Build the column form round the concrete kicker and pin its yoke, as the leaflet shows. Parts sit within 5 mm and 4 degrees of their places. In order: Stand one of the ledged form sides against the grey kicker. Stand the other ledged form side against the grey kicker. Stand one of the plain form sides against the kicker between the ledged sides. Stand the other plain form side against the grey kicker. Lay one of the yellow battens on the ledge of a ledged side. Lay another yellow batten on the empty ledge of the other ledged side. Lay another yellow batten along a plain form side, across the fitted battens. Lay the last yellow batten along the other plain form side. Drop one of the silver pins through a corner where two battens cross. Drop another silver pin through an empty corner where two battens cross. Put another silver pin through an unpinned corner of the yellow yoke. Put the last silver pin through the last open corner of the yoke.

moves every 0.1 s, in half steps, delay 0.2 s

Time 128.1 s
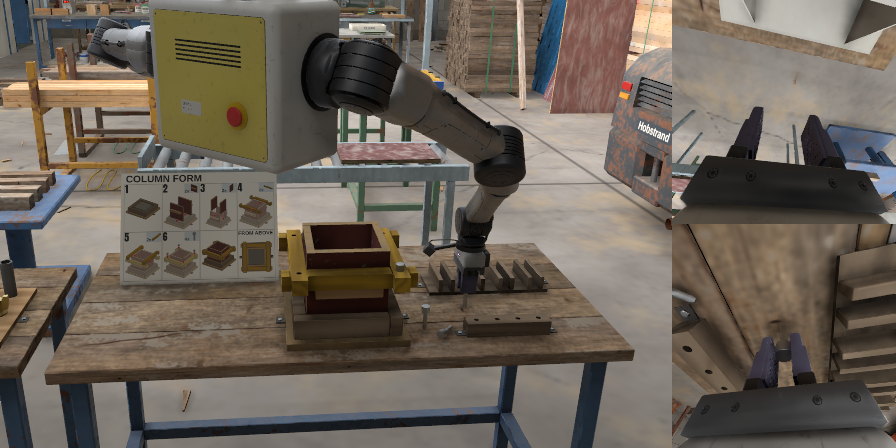C521 R583688646500600500490500600019e583584586 L413633742500600501401500490049e364548689

R440414517500492500500e523436512
R440412517500492500500e517442515
R437412518500490500500
R436414520499490502500
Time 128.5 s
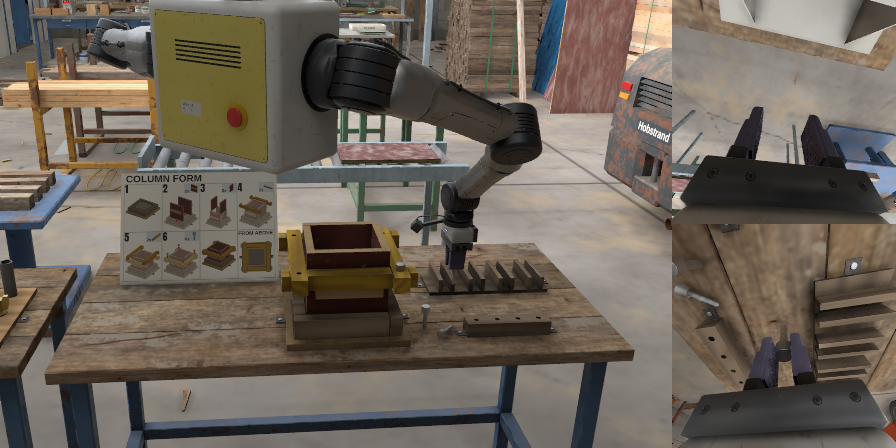C521 R572671650500600501485499599019e589571588 L413633742500600501401501490049e364548689

R434418520499488502500
R429422520500486500500
R421430522500484500500e484460537
R414442522500484500500e475468545
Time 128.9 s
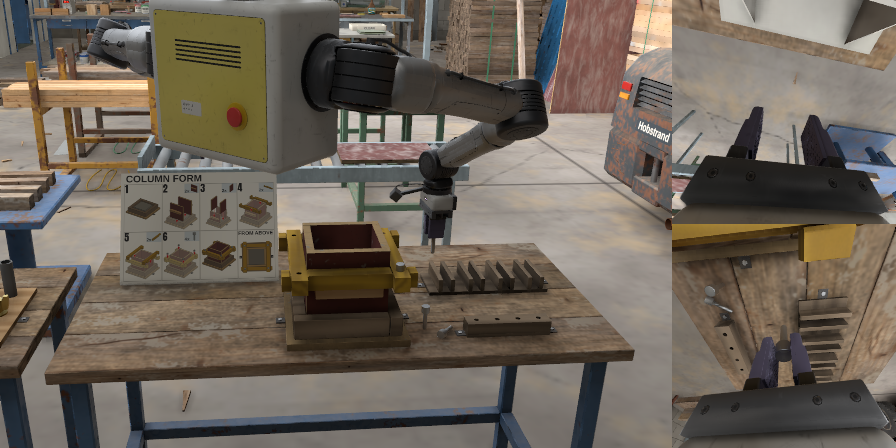C521 R558652654500600501477499597019e589562592 L413633742500600501401501490049e364548689

R409466519500486500500e468482548
R408490517500490500500
R429508508499494502500
R456514506
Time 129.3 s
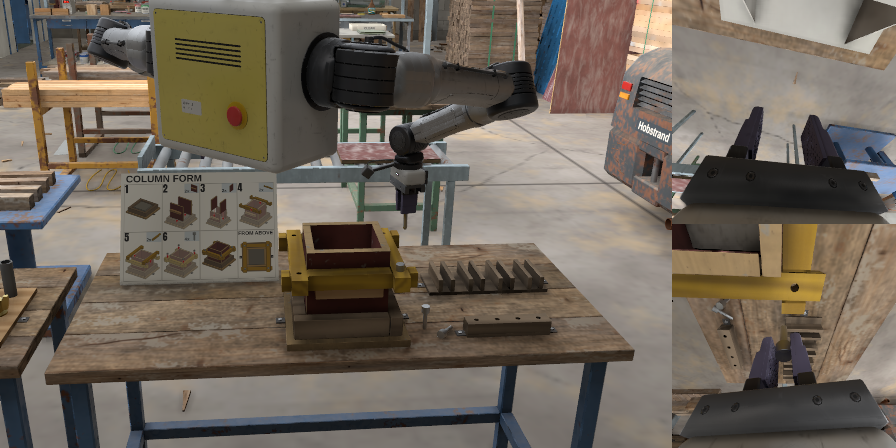C521 R539642658500600501467499594019e582557602 L413634742500600501400500490049e364548689

R483512501
hold
hold
hold
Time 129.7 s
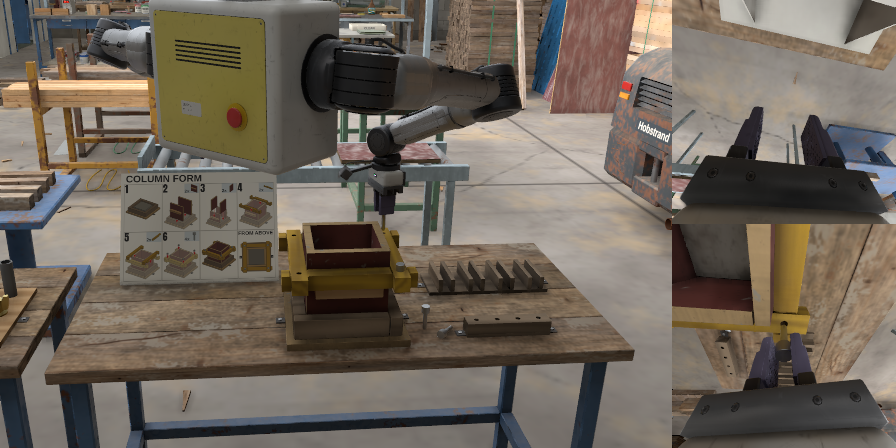C521 R531644659500600501465499594019e580560605 L413633742500600501401501490049e364548689

R502502501
R503504502
R502510501
R500514500
R500518500
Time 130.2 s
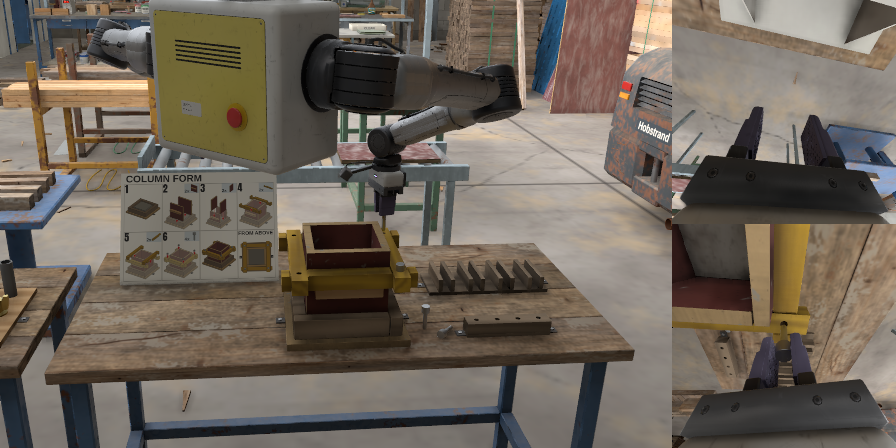C521 R532645660500600501465499594019e579560605 L413633742500600501401501490049e364548689

R500520500
R499526502
R499530502
R500532500
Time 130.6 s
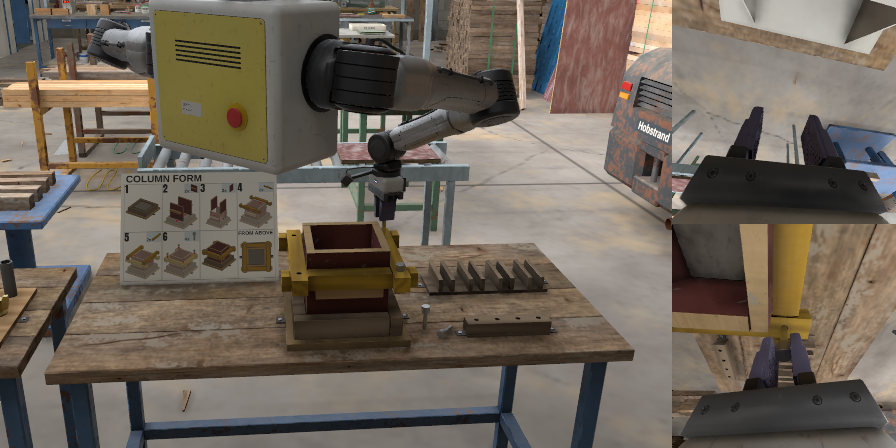C521 R532649659500600501465499594019e578564605 L413633742500600501401501490049e364548689

R500530500501500498500
R500524500
R500516500
hold
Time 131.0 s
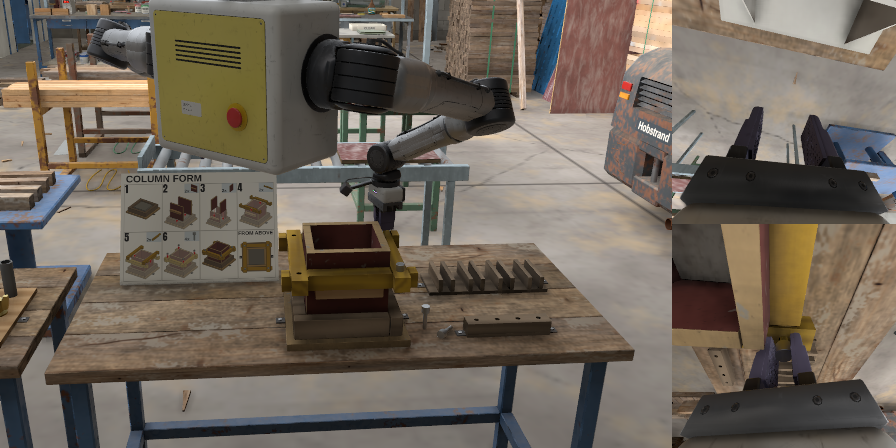C521 R531656660500600501465499594019e576568606 L413633742500600501401501490049e364548689

R500502500
R500500500
hold
R500500500500500500516
hold
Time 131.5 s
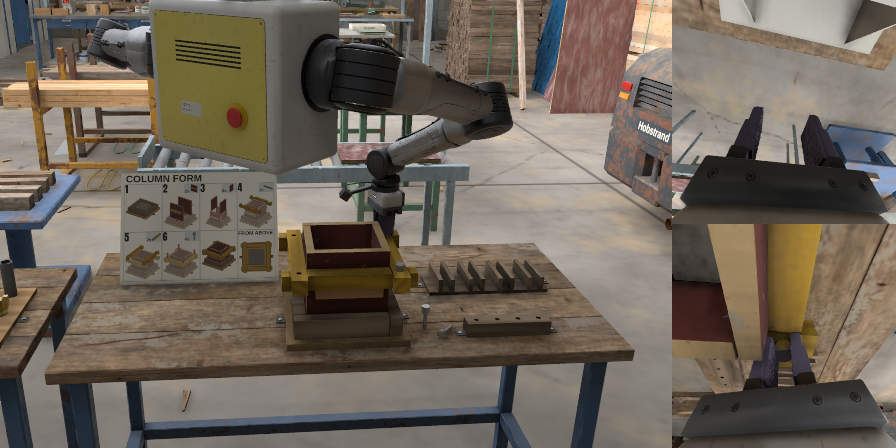C521 R531657660500600501465499594019e576569606 L413633742500600501401501490049e364548689

hold
hold
hold
hold
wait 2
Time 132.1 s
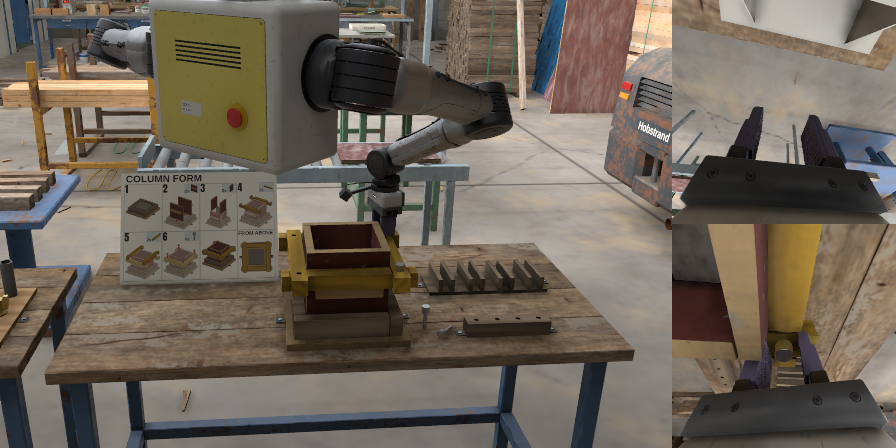C521 R531657660500600501465499594035e576569606 L413633742500600501401501490049e364548689

R500482500
R504466498e510472499
R519464488498504503500
R536476472498510508500
R552494452497514510500
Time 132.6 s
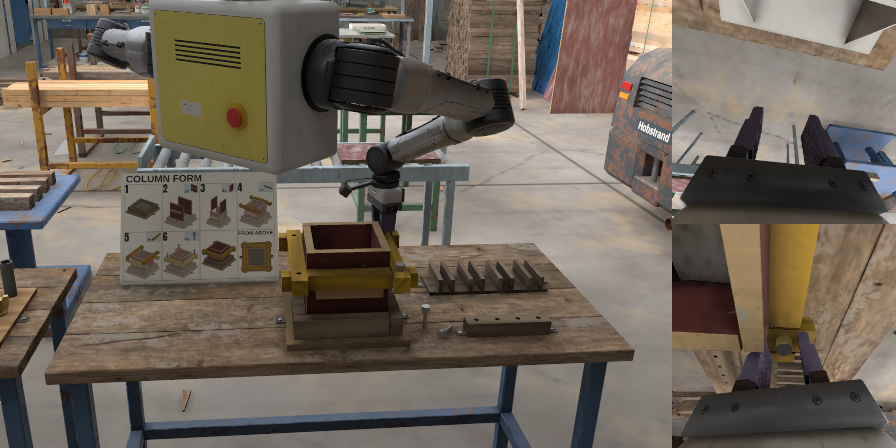C521 R532653659500600501465499594035e579564604 L413633742500600501401501490049e364548689

R561508439495514511500
R558526432497514512500
R552540431498514511500e540514431
R541552429497512510500
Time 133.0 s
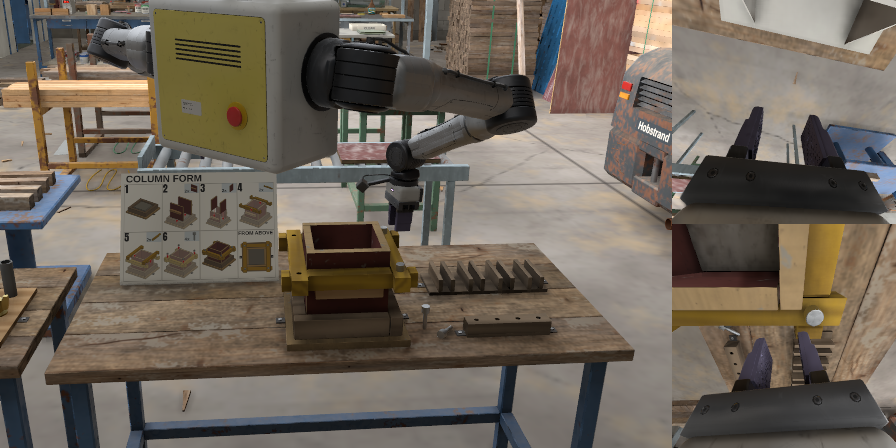C521 R543652649492600499475499597035e590565590 L413633742500600501401501490049e364548689

R534560432498510508500
R527566432499508506500
R522568434497506505500
R517568438497506505500
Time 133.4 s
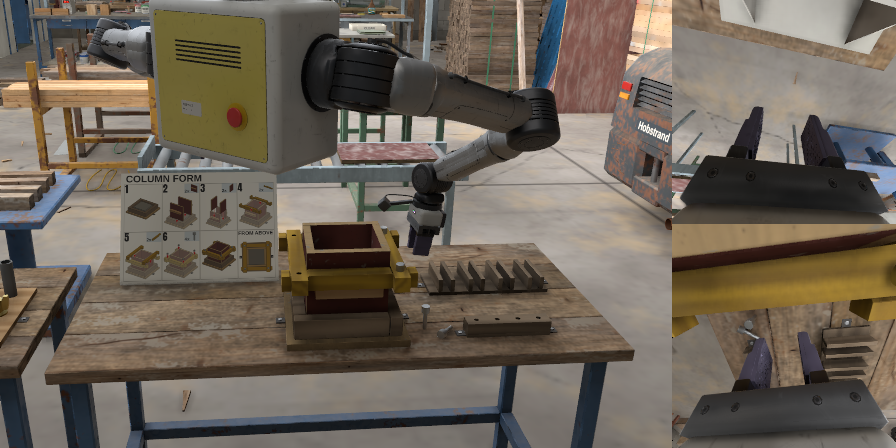C521 R552664633485599498483499599035e594571577 L413633742500600501401501490049e364548689

R513564445500508504500
R507548458500508504500e499522474
R505530473500506504500e498512487
R503512490
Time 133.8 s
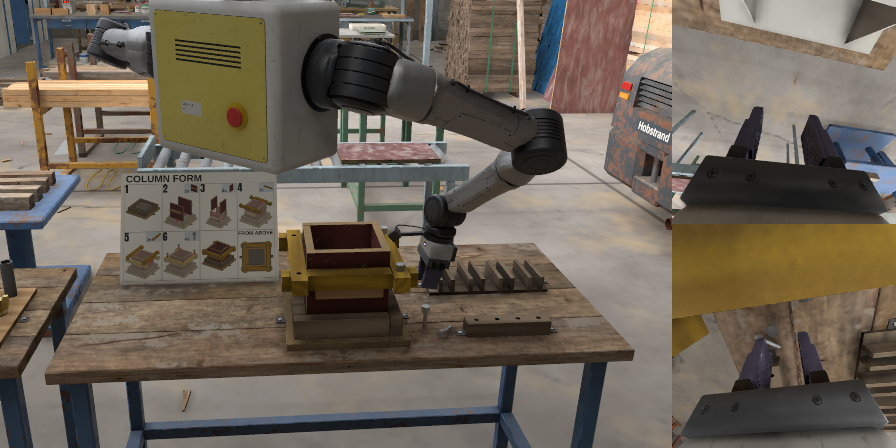C521 R555678620481598498489500599035e595578569 L413633742500600501401501490049e364548689

hold
R500500500
hold
R500502500499500502500
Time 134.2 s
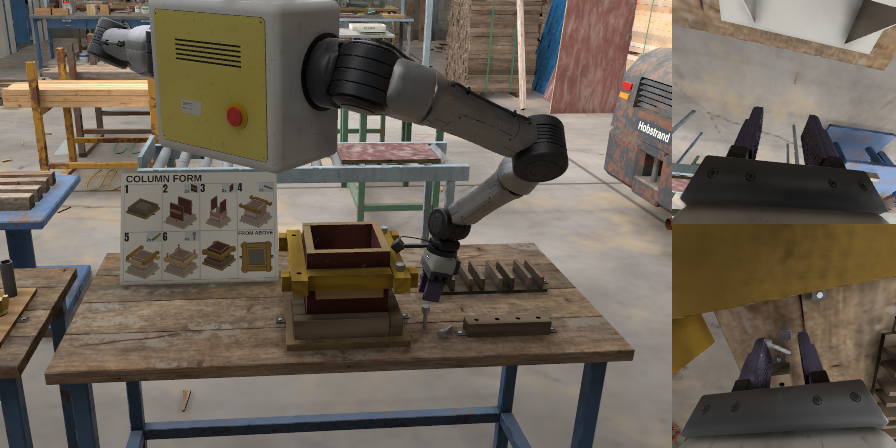C521 R556681618480598498490500600035e595578568 L413634742500600501401501490049e364548689

R496518500
R492534502
R490540501503500499500
R493536500
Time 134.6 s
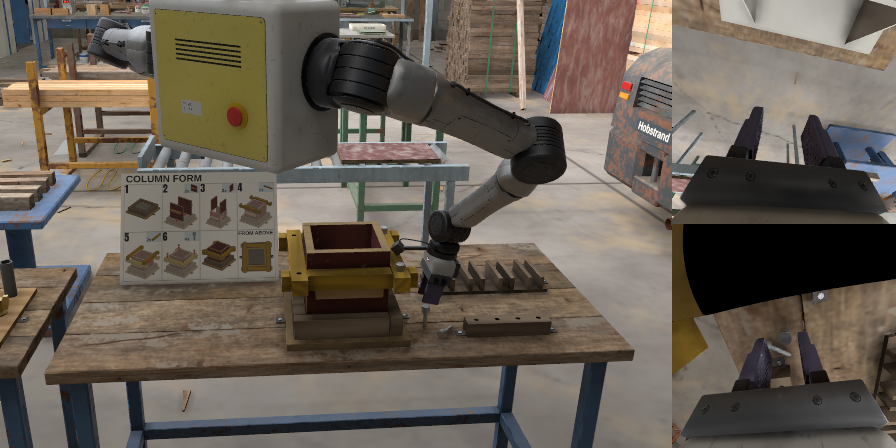C521 R555685618479598497491501600035e593581569 L413633742500600501401501490049e364548689

R497522498
hold
hold
R500500500500500500466
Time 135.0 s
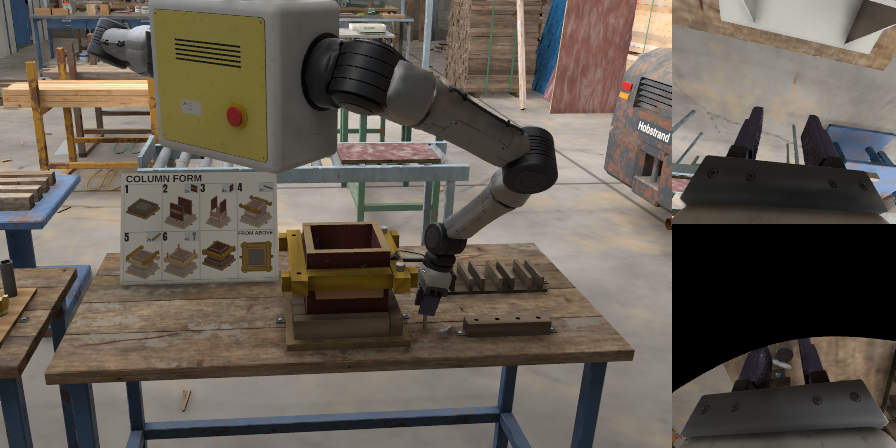C521 R554690618479598499491499600035e591585570 L413633742500600501401501490049e364548689

R500500500
hold
hold
hold
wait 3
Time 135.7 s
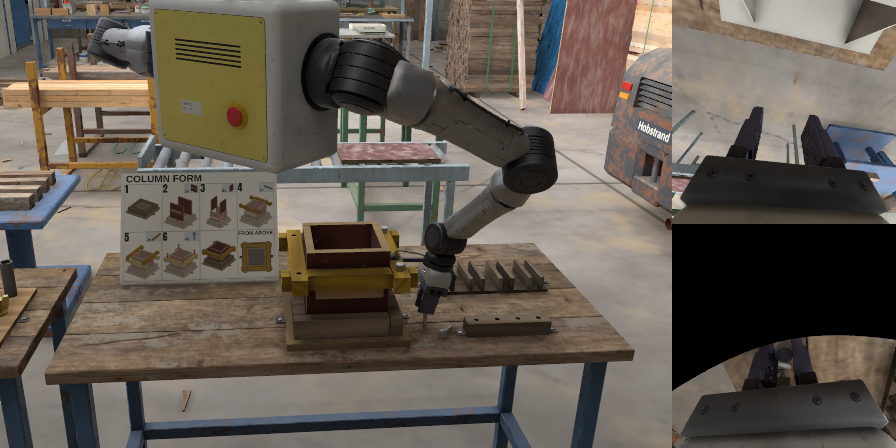C521 R554690618479598499491499600019e591585570 L413633742500600501401501490049e364548689

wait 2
R500476500500502500500
R499450502500506500500
R500420507500510500500
R498402511499514502500e530442485
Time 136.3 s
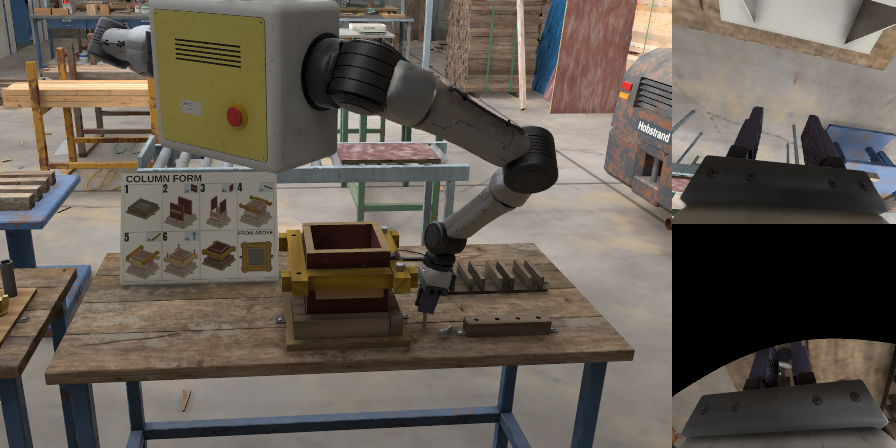C521 R554686618479598499492499600018e593581569 L413633742500600501401500490049e364548689

R496392518500516500500e528438489
R490392524500518500500e521444492
R480394532499520502500e514448504
R470400538499522502500
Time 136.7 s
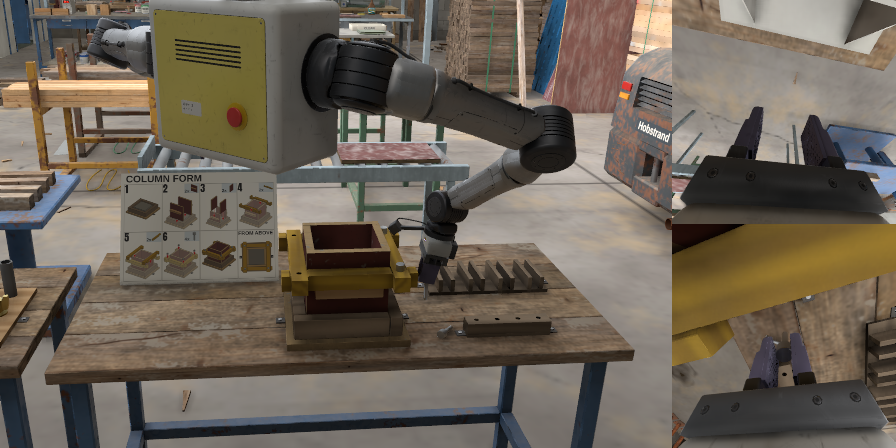C521 R553665621480598502503499600018e599569566 L413633742500600501401501490049e364548689

R456408541500522500500
R444416541500524500500
R432426543500528500500
R422434544500528500500e481480561
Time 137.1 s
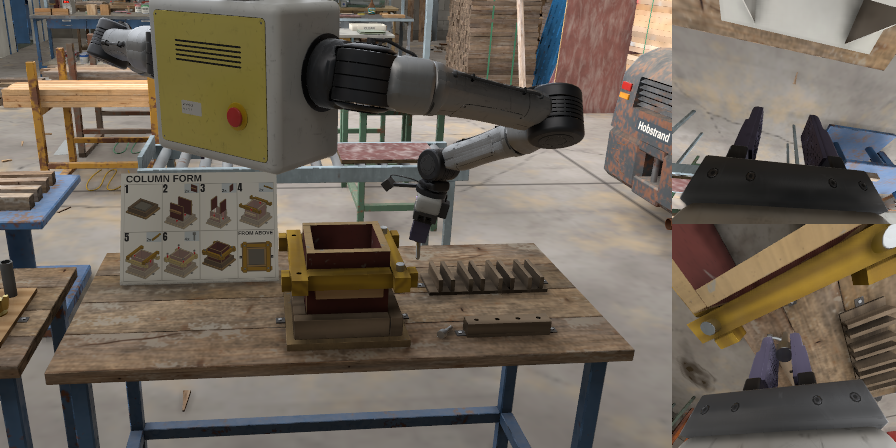C521 R545644629480598505519499598018e600561571 L413633742500600501401501490049e364548689

R412444540500528500500
R407452537500530500500
R400462533499532502500
R399468532499532502500
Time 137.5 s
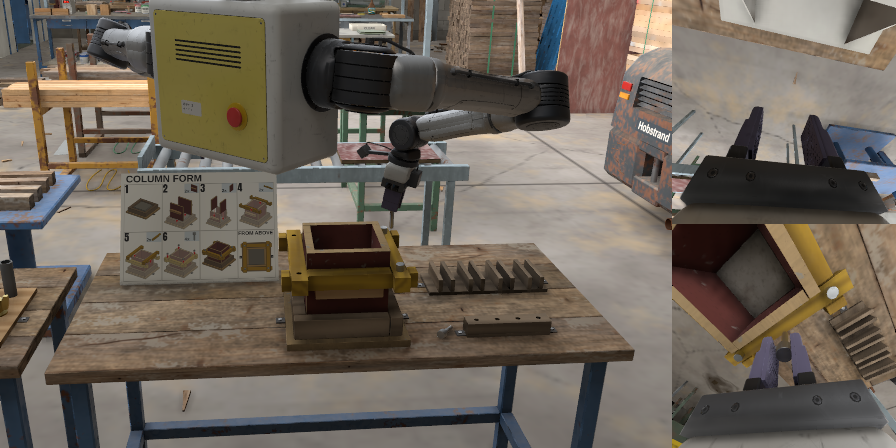C521 R528630638482598509540499592018e594558585 L413633742500600501401500490049e364548689

R397474531500530500500e440508583
R394480532500530500500e433508583
R394488532502532501500
R395500530502530501500
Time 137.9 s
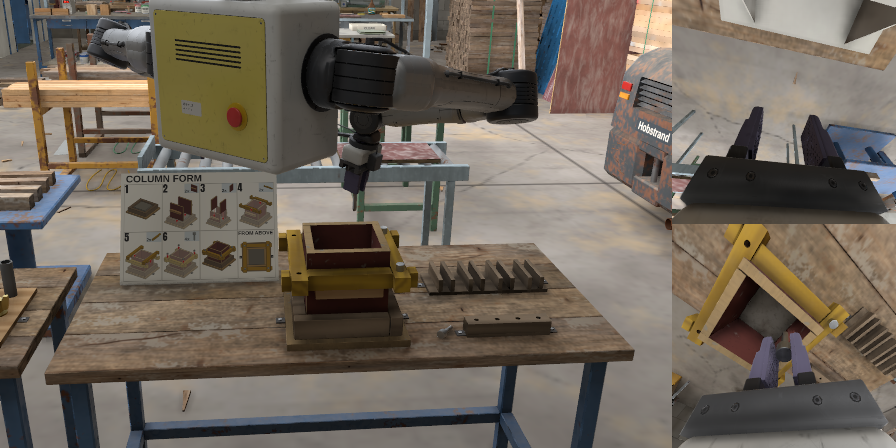C521 R506623645484598512560500580018e581560603 L413634742500600501401500490049e364548689

R401520528500528500500
R411542528500526500500
R434568520500520500500
R457584513500512500500e449554511
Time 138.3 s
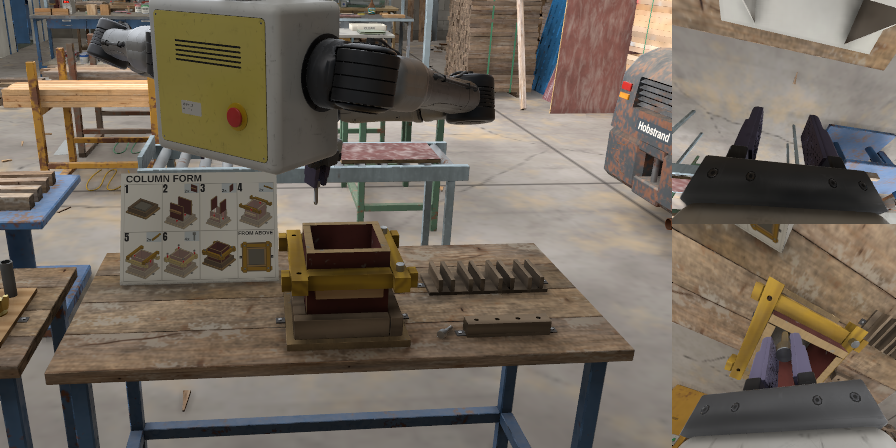C521 R484625652487598515576500565018e563569617 L413633742500600501401500490049e364548689

R481574507e469542500
R496554502502502501500e487528494
R503528499
hold
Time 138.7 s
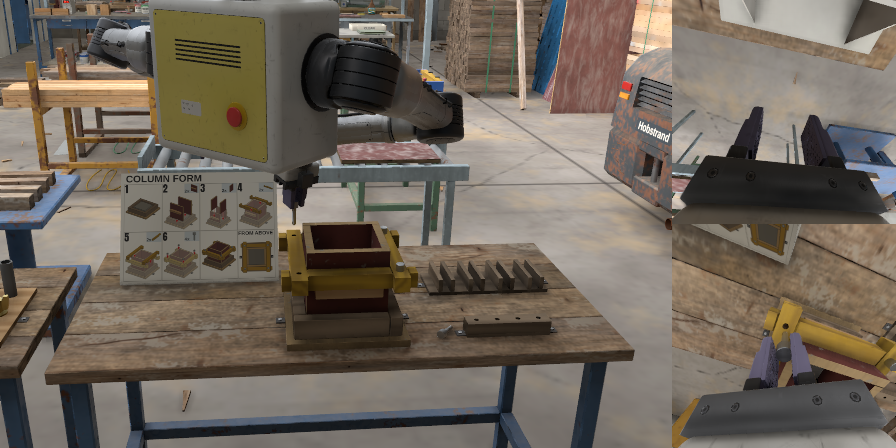C521 R475641655489598516581500558018e555578618 L413633742500600501401500490049e364548689

hold
R500500500
hold
R500504500
R500506500
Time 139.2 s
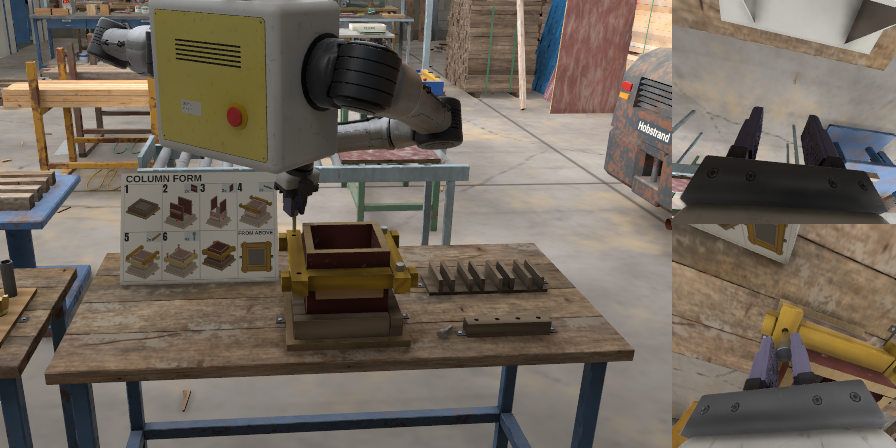C521 R475643654488598517581500558018e555578618 L413633742500600501401501490049e364548689

R500510500
R500514500
R500518500502500501500
R500520500
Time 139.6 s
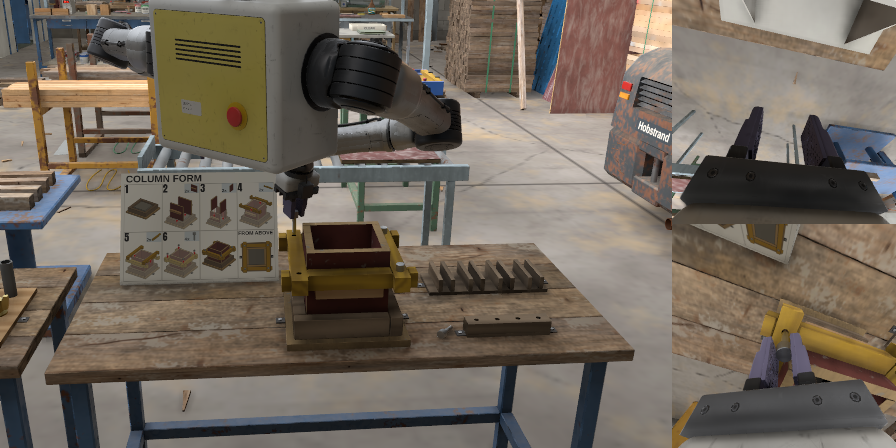C521 R475645654488598517581500558018e554580617 L413633742500600501401501490049e364548689

R500526500
R500530500
R500532500
R500530500
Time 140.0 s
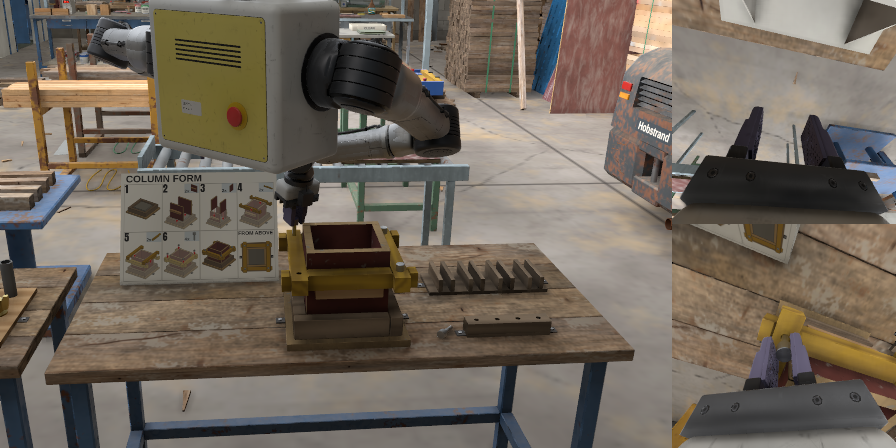C521 R475651655488598518581500558018e553583616 L413633742500600501401501490049e364548689

R500522500
R500514500
R500508500
hold
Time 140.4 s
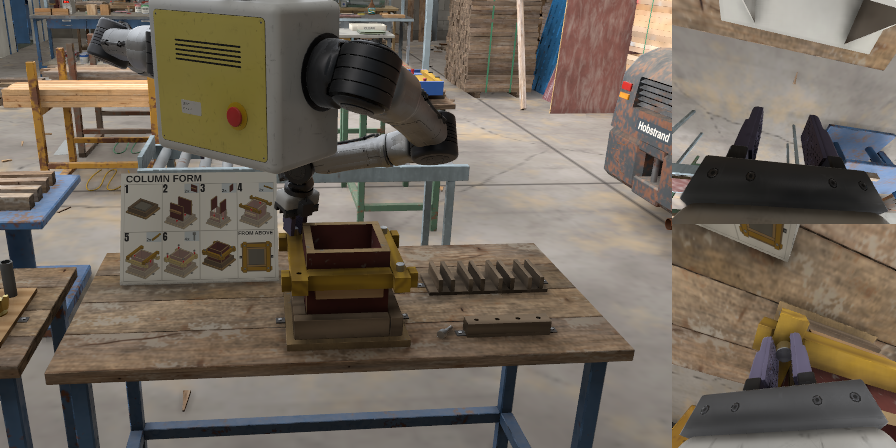C521 R475656654488598518581500558018e552586615 L413633742500600501401501490049e364548689

hold
R500500500500500500516
hold
hold
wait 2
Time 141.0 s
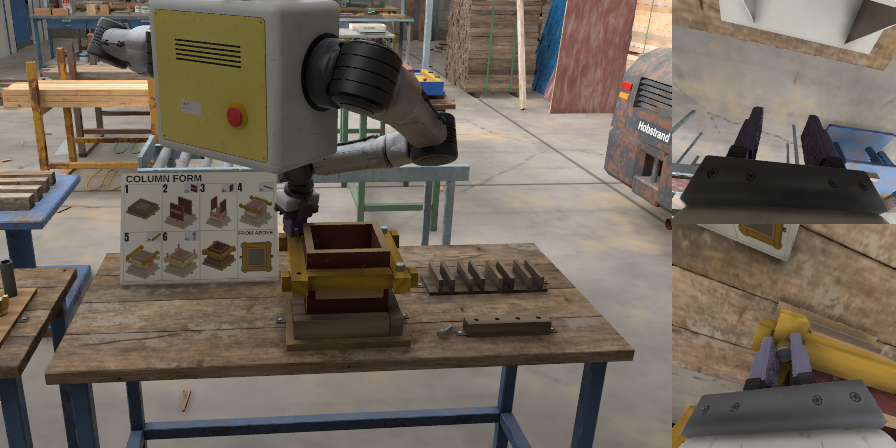C521 R475656654488598518581499558025e552586615 L413633742500600501401501490049e364548689

hold
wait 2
R502480497
R505458491
R511442490e524464507
